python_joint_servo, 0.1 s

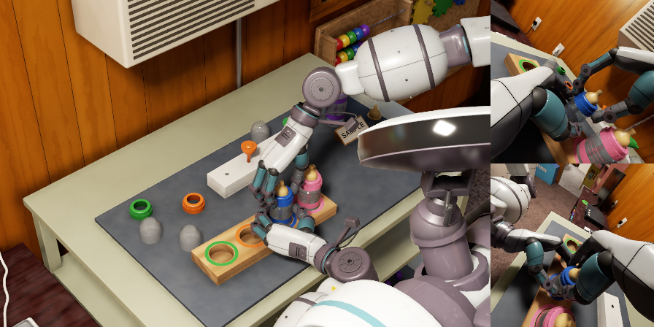R joints 139 59 -124 111 123 -43 -51, 631 -196 123, -2 0 -100, 11 99 -1, 42, tips 22 26 153, 30 88 155, 6 89 154. L joints 55 10 -72 112 -50 -85 153, 627 -192 74, 79 -57 -22, -58 -81 0, 45, tips 21 -25 153, 29 -90 154, 5 -91 155. Torso joints 388. Base. Camera -217 691 1269, 56 -51 -66, -67 -74 1
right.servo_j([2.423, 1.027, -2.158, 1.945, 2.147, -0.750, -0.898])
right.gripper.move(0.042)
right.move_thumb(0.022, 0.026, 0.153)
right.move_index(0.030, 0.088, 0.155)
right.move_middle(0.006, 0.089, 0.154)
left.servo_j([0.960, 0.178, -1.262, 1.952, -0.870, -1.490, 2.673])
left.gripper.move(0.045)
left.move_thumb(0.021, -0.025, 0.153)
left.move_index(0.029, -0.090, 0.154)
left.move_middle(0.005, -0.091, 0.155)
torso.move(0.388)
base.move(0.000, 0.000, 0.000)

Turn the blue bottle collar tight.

right.servo_j([2.555, 1.032, -2.312, 2.037, 1.944, -0.562, -0.496])
right.gripper.move(0.028)
right.move_thumb(0.024, 0.058, 0.145)
right.move_index(0.029, 0.067, 0.149)
right.move_middle(0.006, 0.078, 0.151)
left.servo_j([0.963, 0.176, -1.261, 1.957, -0.872, -1.494, 2.667])
left.gripper.move(0.030)
left.move_thumb(0.023, -0.058, 0.144)
left.move_index(0.029, -0.068, 0.149)
left.move_middle(0.006, -0.080, 0.152)
torso.move(0.385)
